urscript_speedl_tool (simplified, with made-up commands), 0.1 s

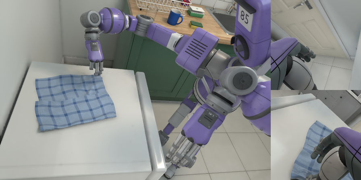R -50 598 669, 1 100 -2, 36 -2 -93, 34, tips 15 22 124, 24 71 125, 6 71 125, -10 40 66. L 235 441 251, 0 100 0, 61 0 79, 96, tips 15 12 123, 21 -106 124, 4 -106 125, -13 -107 122. Camera 1510, 17 71 69, 97 -23 0

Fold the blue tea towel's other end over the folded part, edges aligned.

right: speedl(in_tool([-0.003, 0.040, 0.058, 0.01, -0.01, -0.53]), a=5)
right: rq_move(173)
right: set_thumb([0.000, 0.000, 0.000])
right: set_index([0.000, 0.000, 0.000])
right: set_middle([0.000, 0.000, 0.000])
right: set_ring([0.000, 0.000, 0.000])
left: speedl(in_tool([0.000, 0.000, 0.000, 0.00, 0.00, 0.00]), a=5)
left: rq_move(0)
left: set_thumb([0.000, 0.000, 0.000])
left: set_index([0.000, 0.000, 0.000])
left: set_middle([0.000, 0.000, 0.000])
left: set_ring([0.000, 0.000, 0.000])
